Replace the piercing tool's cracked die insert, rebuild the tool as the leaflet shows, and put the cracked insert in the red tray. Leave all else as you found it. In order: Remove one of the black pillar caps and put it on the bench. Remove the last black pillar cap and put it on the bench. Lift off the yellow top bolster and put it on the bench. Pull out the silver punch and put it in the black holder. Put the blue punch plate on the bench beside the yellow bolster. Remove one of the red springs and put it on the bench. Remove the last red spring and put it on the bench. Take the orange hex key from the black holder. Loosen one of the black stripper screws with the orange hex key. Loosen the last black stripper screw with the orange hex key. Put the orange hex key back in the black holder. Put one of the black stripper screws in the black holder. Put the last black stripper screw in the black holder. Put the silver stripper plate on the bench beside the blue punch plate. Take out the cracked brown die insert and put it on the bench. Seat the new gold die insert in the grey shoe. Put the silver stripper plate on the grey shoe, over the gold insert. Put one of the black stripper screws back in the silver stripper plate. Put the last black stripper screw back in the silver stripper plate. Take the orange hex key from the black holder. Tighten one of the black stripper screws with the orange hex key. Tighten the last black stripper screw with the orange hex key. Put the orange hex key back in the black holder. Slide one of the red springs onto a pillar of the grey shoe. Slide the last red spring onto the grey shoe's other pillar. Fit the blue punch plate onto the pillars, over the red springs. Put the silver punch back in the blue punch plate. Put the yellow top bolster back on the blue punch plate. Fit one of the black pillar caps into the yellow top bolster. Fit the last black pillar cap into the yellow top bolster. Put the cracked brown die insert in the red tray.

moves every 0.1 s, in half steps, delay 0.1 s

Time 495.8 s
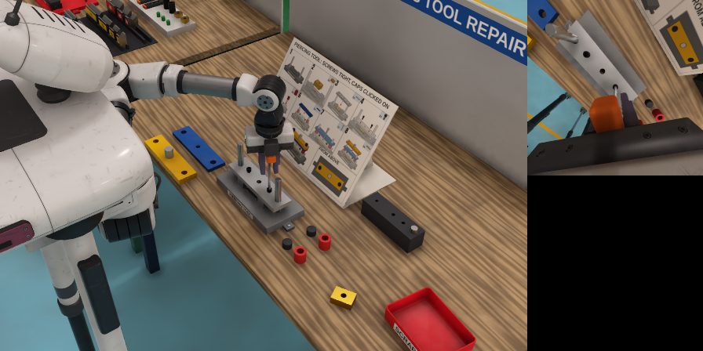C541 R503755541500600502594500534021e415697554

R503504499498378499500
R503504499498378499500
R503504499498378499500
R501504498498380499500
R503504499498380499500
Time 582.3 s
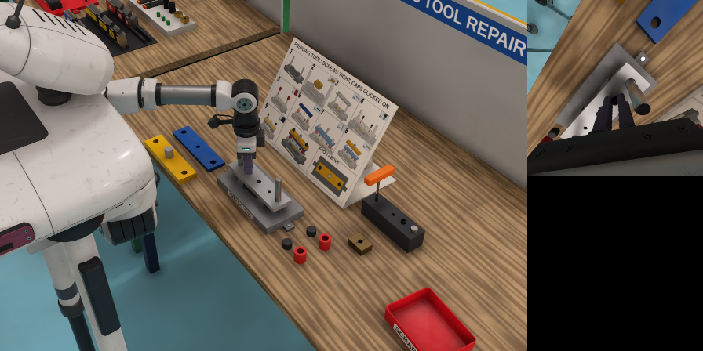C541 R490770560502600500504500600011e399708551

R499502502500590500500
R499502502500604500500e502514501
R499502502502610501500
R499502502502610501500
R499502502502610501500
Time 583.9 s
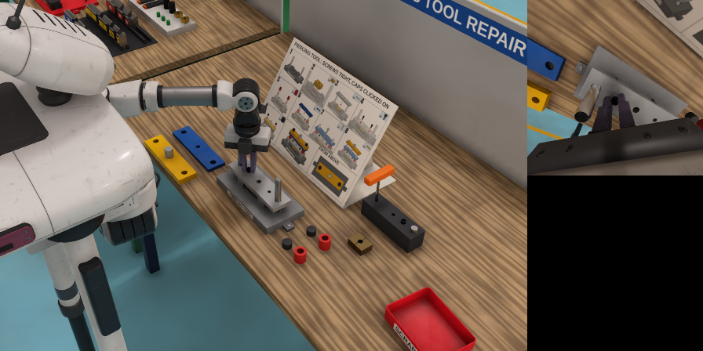C541 R490771560501600499598499482027e400712552

hold
hold
R500492500
R500482500
R500458500
R500432500
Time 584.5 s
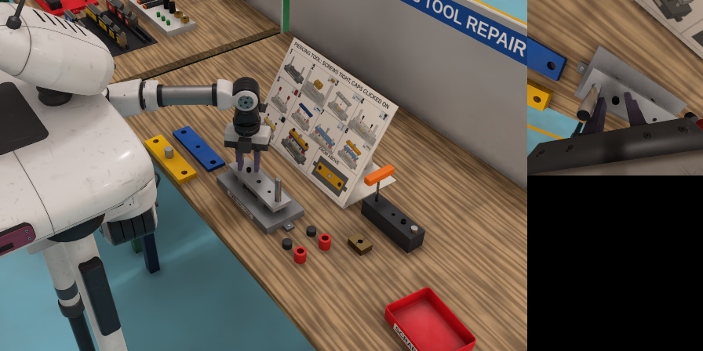C541 R490768561501600499598499482032e400710551

R501414498
R502406494
R512418479500498500500
R525440457500492500500
R540470431499486502500
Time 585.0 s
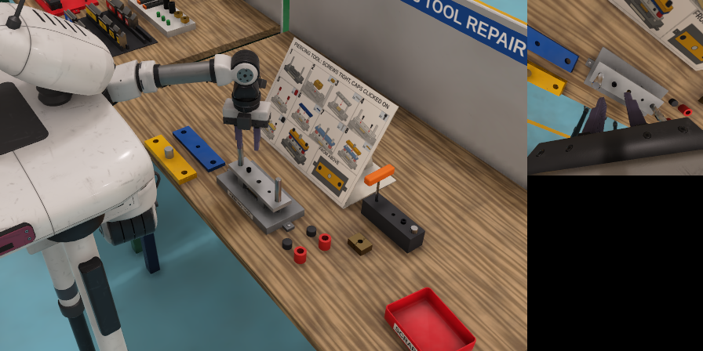C541 R490749559501600499599499483032e401701551

R554494414499482502500
R566512407500480500500
R572524409500478500500
R578528415500476500500
R583530421500476500500
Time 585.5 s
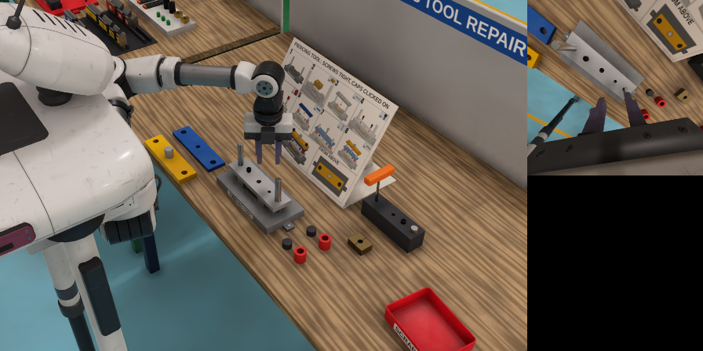C541 R506748536500600499600500501032e421694554

R588530429500476500500e606504508
R593532435498476499500
R597532443499476497500
R602532451501476498500
R606530459500476500500
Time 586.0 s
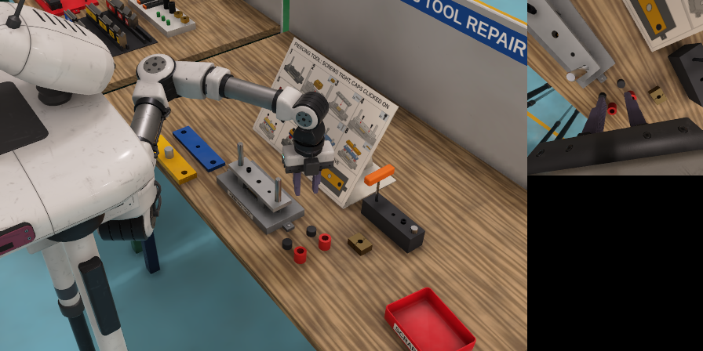C541 R527756521500600499598500520032e444695554

R610530467500476500500
R612530478499476497500
R611530487499478497500
R613528495501478498500
R615528502501478498500
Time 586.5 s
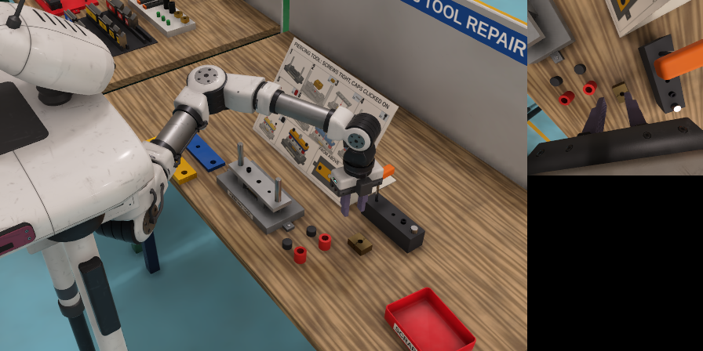C541 R558764513500600499591501542032e477700544

R609526507501480498500
R597524514501482498500
R577516514501486498500
R553512512499490497500
R530506509
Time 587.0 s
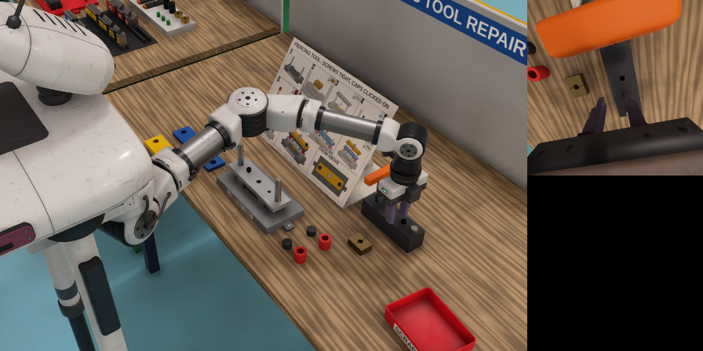C541 R580770515499600500584501555032e493705533

hold
R503500502500500500500
R499500502
hold
hold
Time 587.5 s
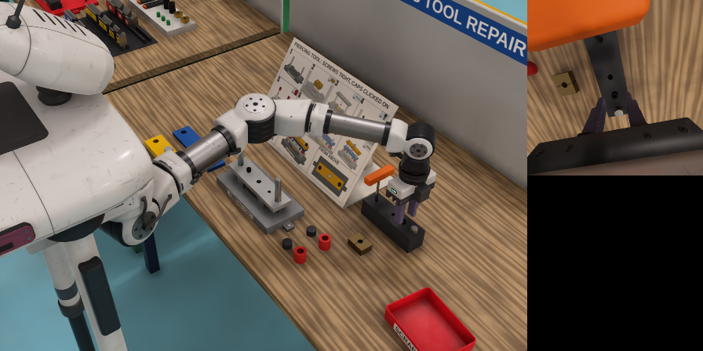C541 R584771516500600499582500557032e496706531

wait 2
R499508502
R499518504
R499522504
R501520503
R500512500
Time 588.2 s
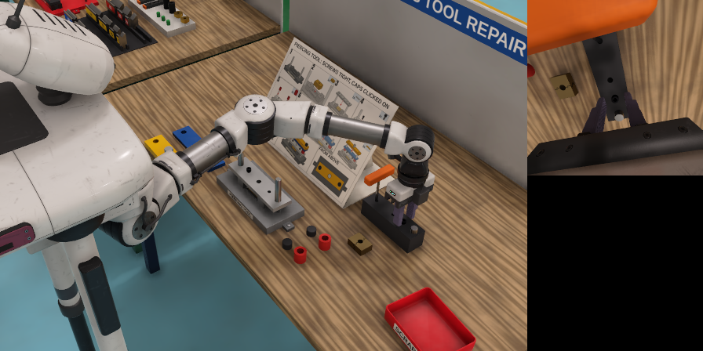C541 R584774517500600499582500557032e496708531

hold
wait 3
R500500500500500500468
hold
hold
hold
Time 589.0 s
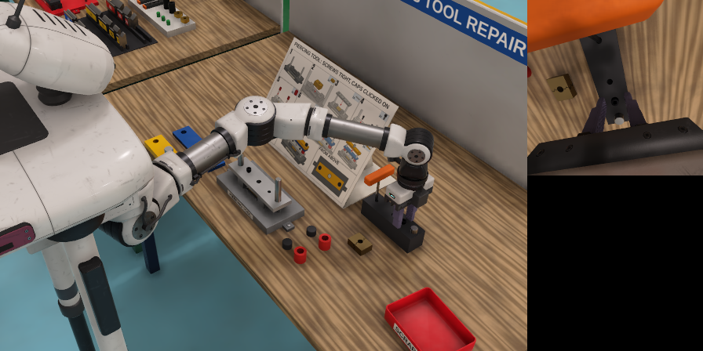C541 R584775517500600499582500557026e496708531

hold
hold
R500494500
R500480500
R498460499
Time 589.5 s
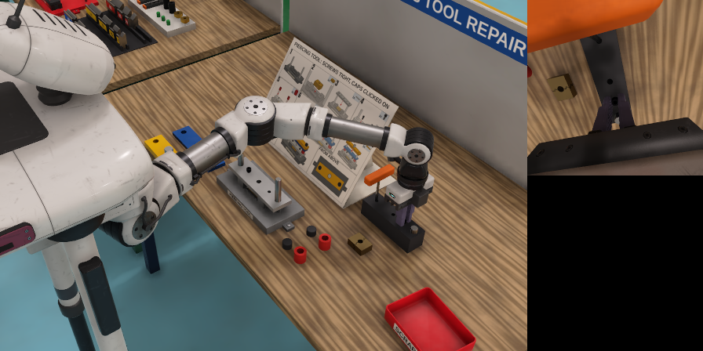C541 R584774517500600499582500557012e496708531

R498440499
R492422502500498500500
R478406507500492500500
R454406514500484500500
R426418522500476500500
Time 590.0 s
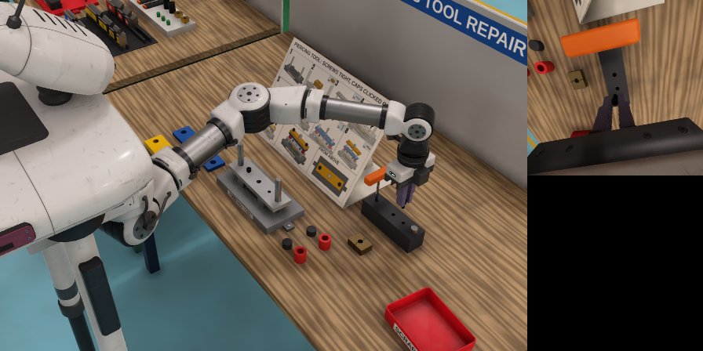C541 R580754518501600500579500561012e491697534

R408436529499470502500
R397452533499466502500
R391466535499462502500
R386476536499460502500
R384484534499460502500
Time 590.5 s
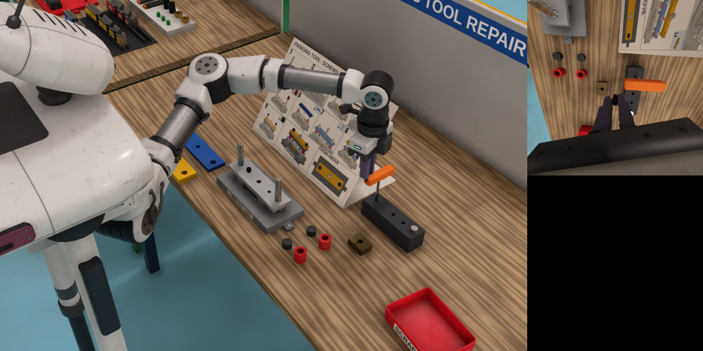C541 R554742526501600500557499582012e466687546

R386490536499462502500
R385496537499462502500e388512532
R385502537499460502500e386522528
R385512537499460502500e384516517
R386520536499460502500e382506506
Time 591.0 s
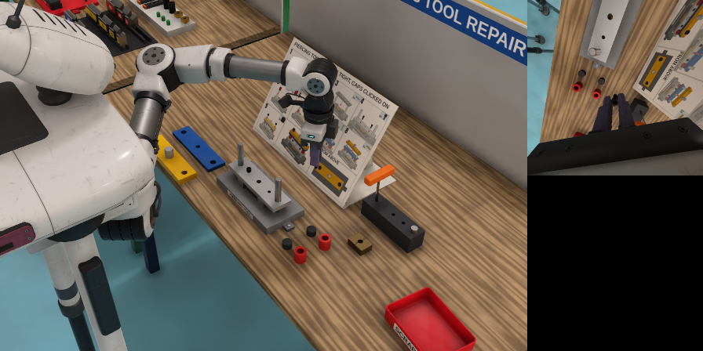C541 R527740534501600500530499595012e442687552

R392538533499464502500
R404558531499468502500
R427576525499474502500
R457586514500484500500
R481578506
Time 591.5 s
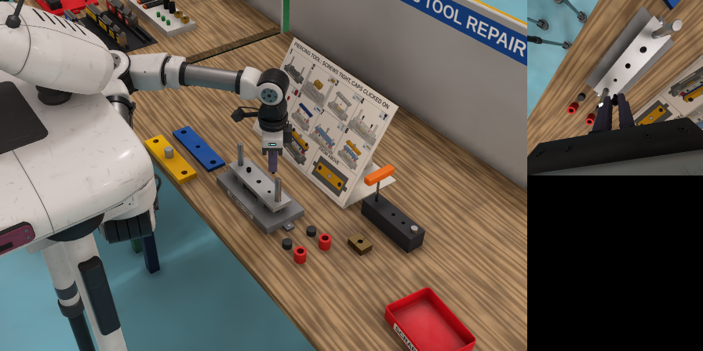C541 R503756541501600500502500600012e414693553

R493558503502498501500
R499532502
hold
hold
hold
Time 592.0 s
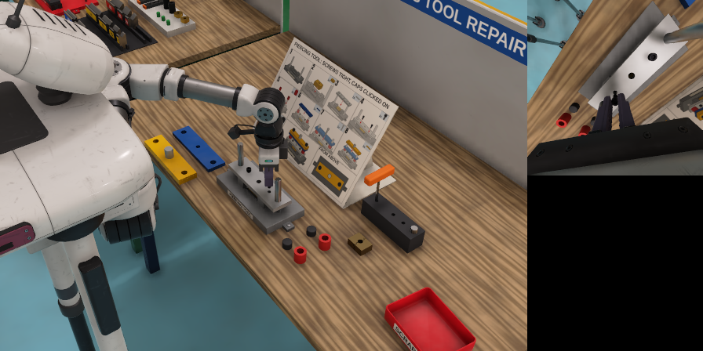C541 R503764541500600500501500600012e414696554

R500500500
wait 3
R500510500498500499500
R500518500498500496500
R500524500
R500524500
R500524500
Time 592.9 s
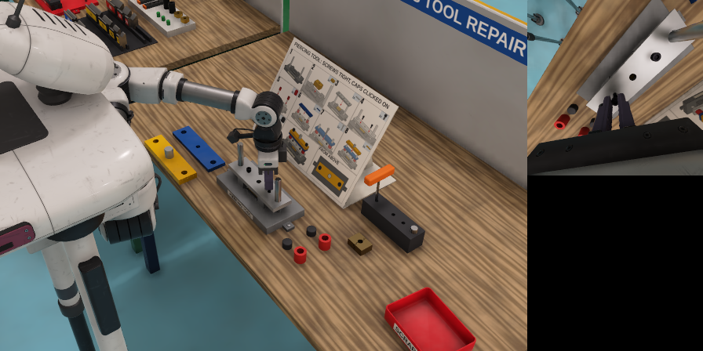C541 R503767541502600499501501600012e413699554

R500520500
hold
R501504503500506500500
R499502502500532500500
R499502502502564501500
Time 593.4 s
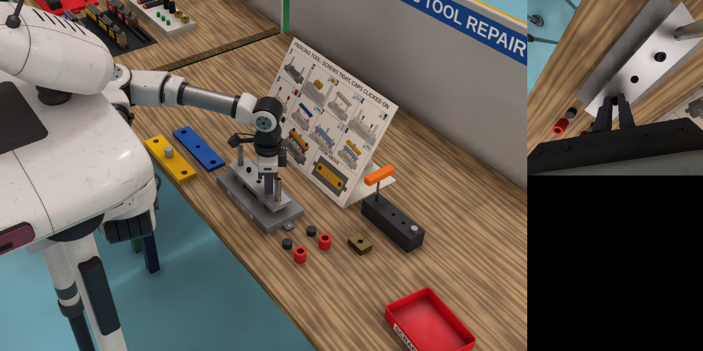C541 R503771541502600499509501600012e414701554

R499502502502590501500
R499502502500604500500
R499502502500608500500
R499502502502610501500
R499502502502610501500
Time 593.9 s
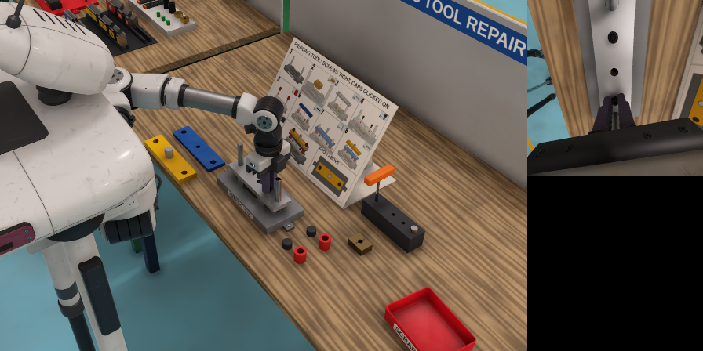C541 R503771541501600498576500565012e414703555

R499502502502610501500
R499502502502600501500
R499502502502586501500
R499502502501552503500
R499502502499522502500
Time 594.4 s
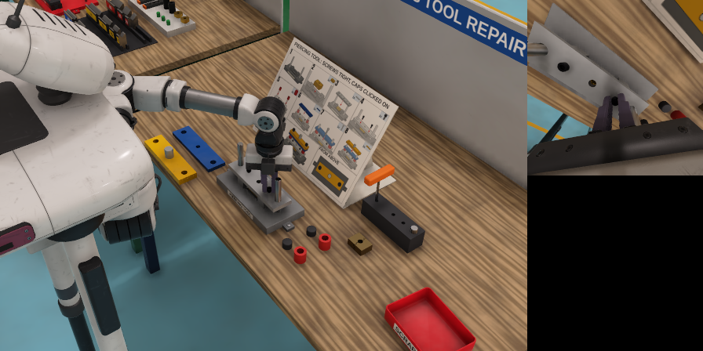C541 R503771541500600499599500483012e415706555

hold
hold
R499502502502500501534
hold
hold
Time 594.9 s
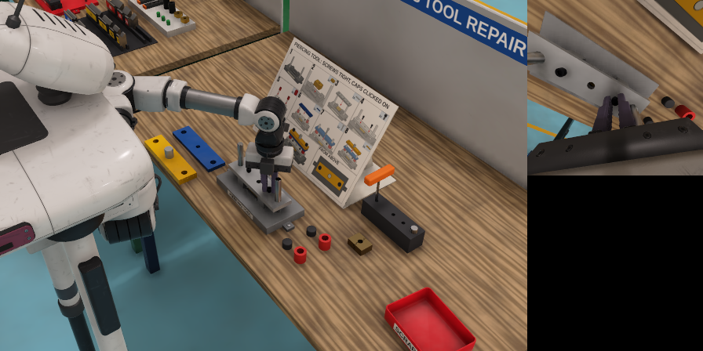C541 R503771541500600499598500481012e415706555

hold
hold
hold
R500496500
R500486500
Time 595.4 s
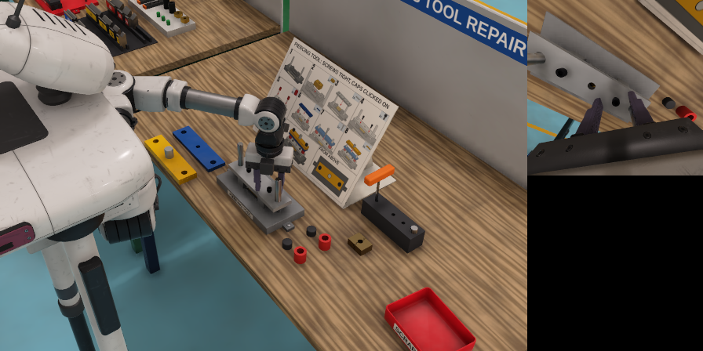C541 R503771541499600499598501481046e415706555

R500472500
R500444500e499484497
R500418500e499468494
R501402498500496500500
R509402497500490500500
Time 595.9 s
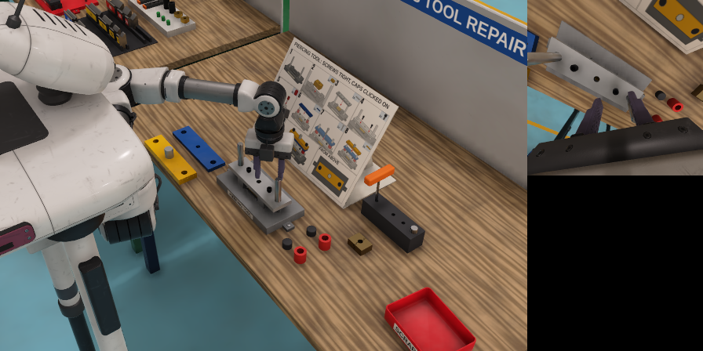C541 R503758541499600500598501482046e415702555

R529416496500470500500
R555436494500448500500
R578460493500424500500
R593480491500408500500
R601498491500400500500
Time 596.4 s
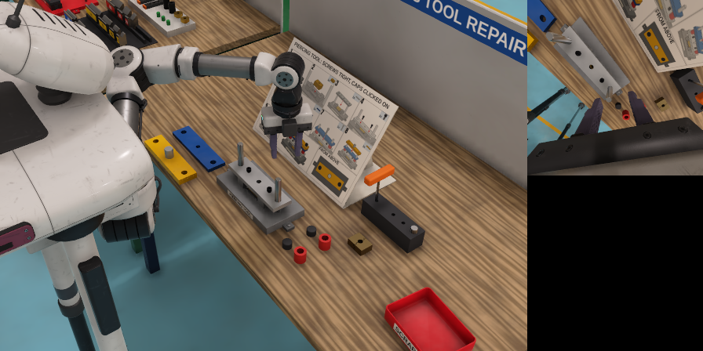C541 R518741540499600499595501533046e430687553

R605508492501398498500e601498494
R605514492501396498500e601512494
R604518489501396498500e600508486
R603520491501396498500
R603520491501396498500
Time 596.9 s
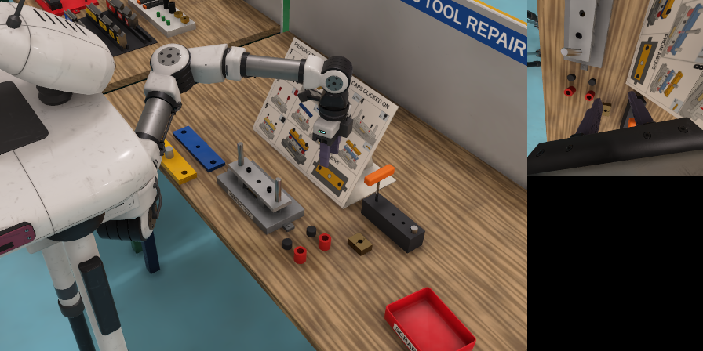C541 R544744538499600499532501595046e456686549

R602518493501398498500
R598518492501404498500
R585516493501416498500
R567514495501432498500
R546510497501452498500
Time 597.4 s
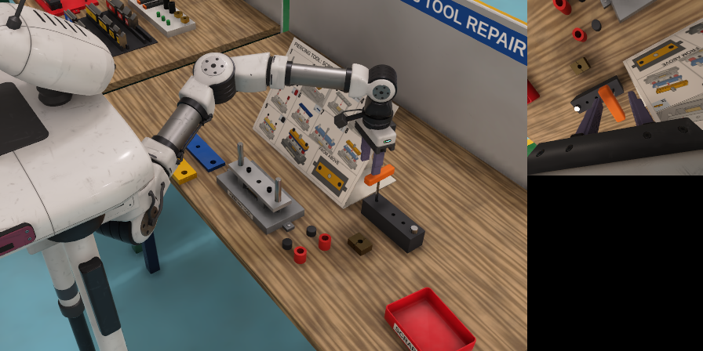C541 R567748536500600500456500590046e477687540

R529506500501470498500
R514502500
R504502501500496500500
R500502500
hold
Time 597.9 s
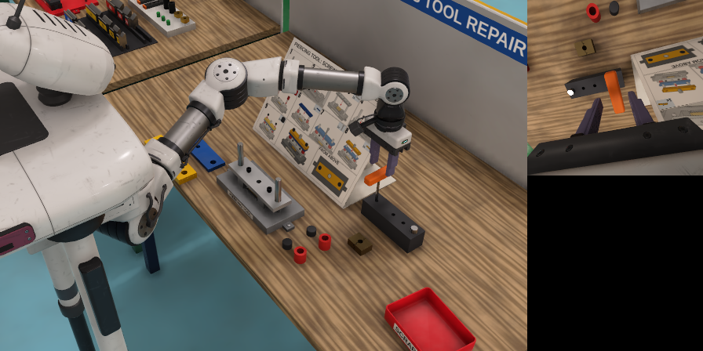C541 R571749536500600500444500583046e481688538

hold
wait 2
R496510499501500496500
R493524500500498493500
R494548501
R500570500
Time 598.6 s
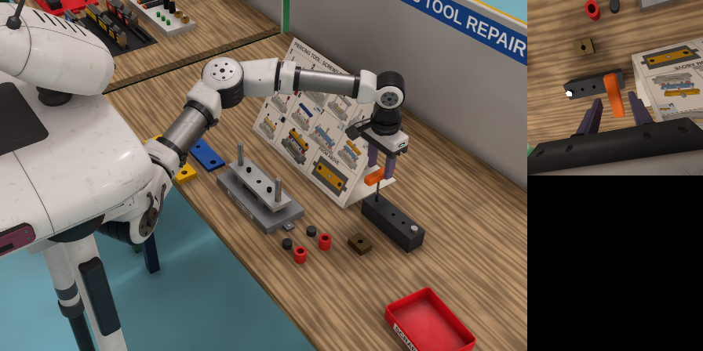C541 R569753536503600500443502582046e478690541

R503584499
R503580499
R502562501
R503542499
R500528500
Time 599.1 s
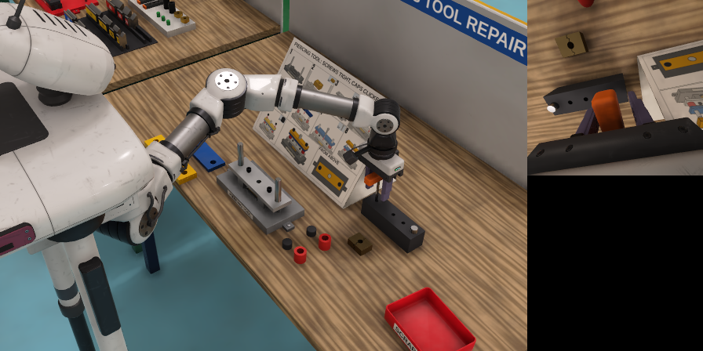C541 R570771536503600500444502583046e480698542

R500518500
R500510500
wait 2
R500508500500500500460
R502508501500500500460
R502508501500500500460
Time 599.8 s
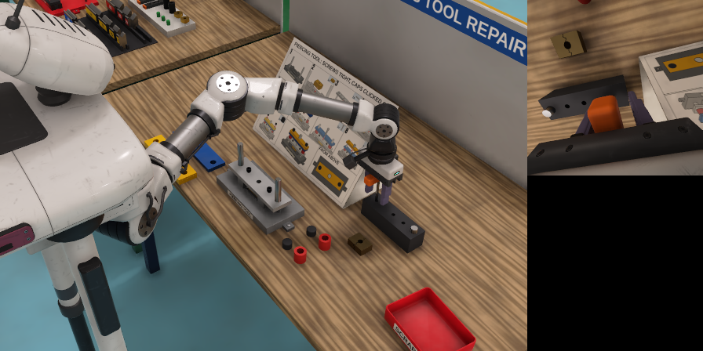C541 R570772536503600500444502583046e480699542

hold
R500508500500500500468
hold
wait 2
R499504502
R499492502
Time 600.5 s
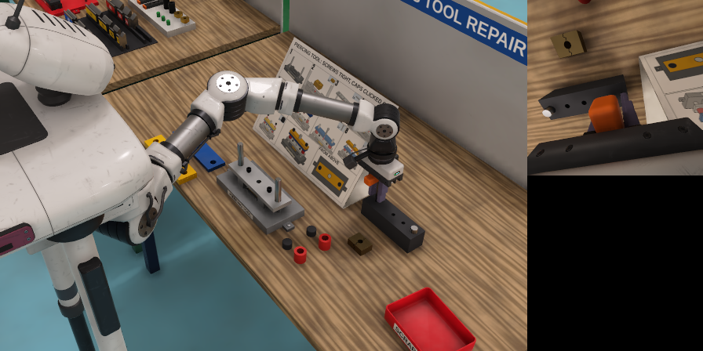C541 R570772536503600500444502583021e480699542

R500472500
R500444500
R500428500
R500424500
R494424501500496500500
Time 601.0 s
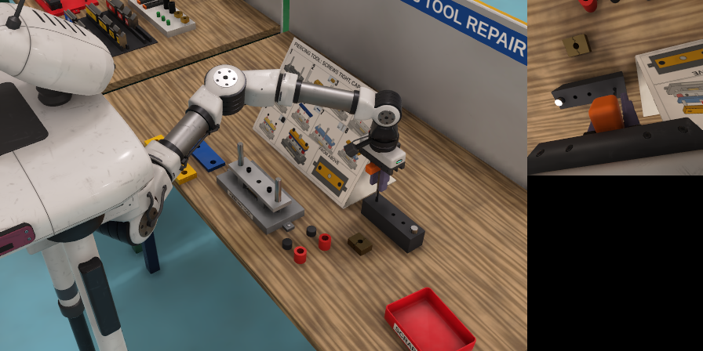C541 R570759536503600500444502583021e479693541

R483422500500490500500
R462428503499476502500e462468510
R433442505497456501500e437480527
R409462508497438501500e416498542
R394480510498428503500e400498540
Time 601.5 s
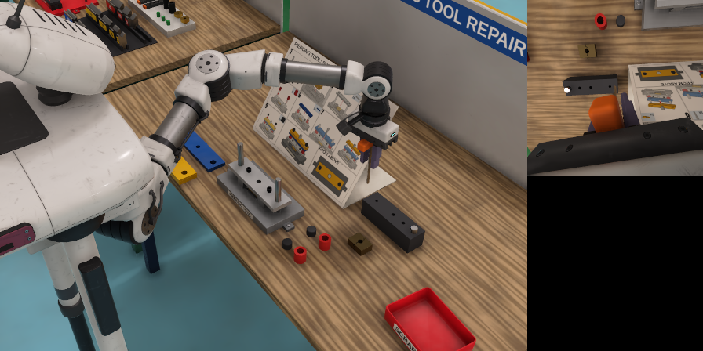C541 R558743537503600500422502563021e467686545

R387496509498424503500e398510539
R386508511498424503500e394506531
R386514511498422503500e390500522
R384514510498422503500e391510517
R387514509499424502500e390512512
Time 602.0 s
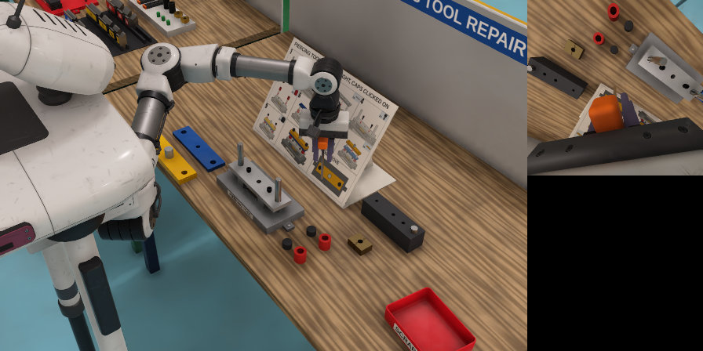C541 R529744539502600501400502501021e439687552

R389514509499426502500e392502501
R399512509498432503500e402488491
R415510507496442502500
R436508505499456502500
R459506503500472500500
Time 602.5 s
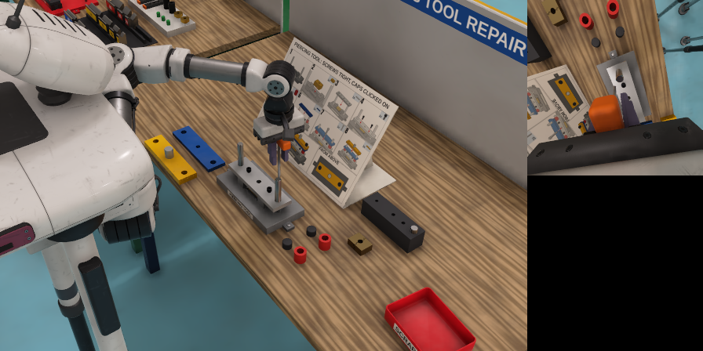C541 R507746541501600500413501451021e419686551

R477504501499484502500
hold
hold
hold
hold
hold
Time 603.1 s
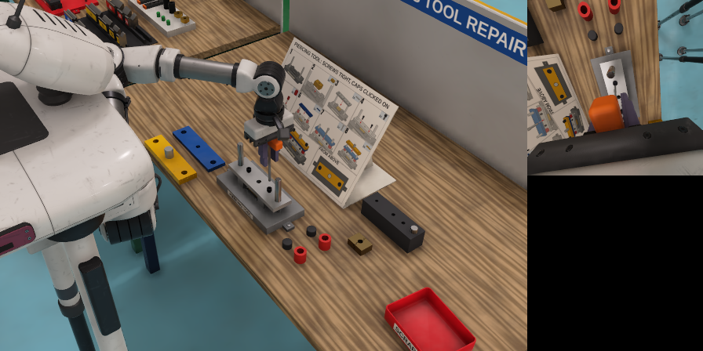C541 R503747541500600500418500443021e414685550

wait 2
R499514502500498500500
R498528503498496499500
R498532503
R499526502
R500520500
R500516500
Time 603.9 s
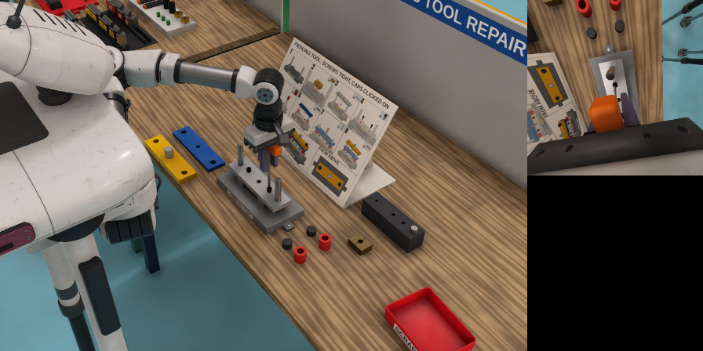C541 R503753541501600499419500441021e413687551

hold
R499504502502506501500
R499502502502534501500
R499502502502568501500
R499502502502596501500
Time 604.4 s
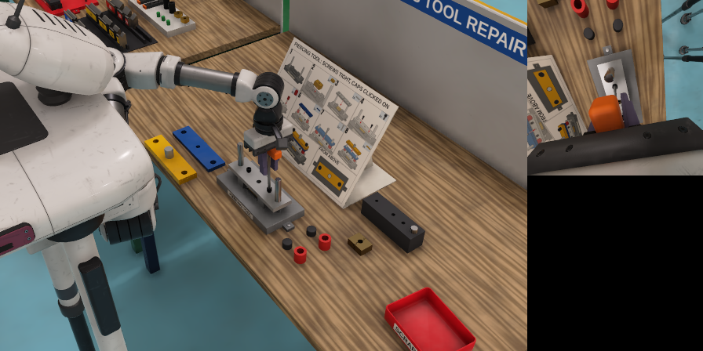C541 R503754541501600499411500454021e413690552

R500502500502610501500
R500502500502618501500
R499502502502620501500e505540511
R499502502500620500500
R499502502500618500500
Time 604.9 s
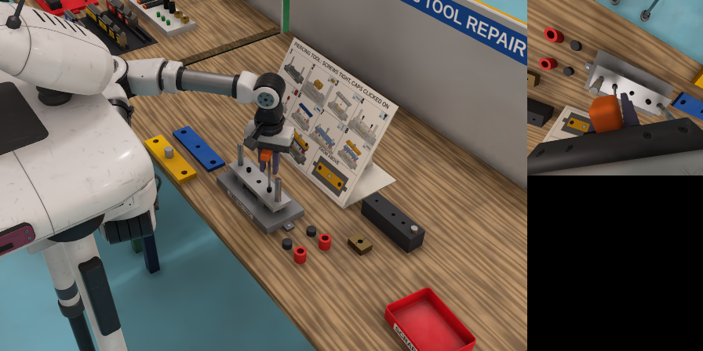C541 R503754541500600500408500539021e414696553

R498502499502618501500
R498502499502620501500
R498502499501620503500
R498504499501618503500
R498504499501618503500
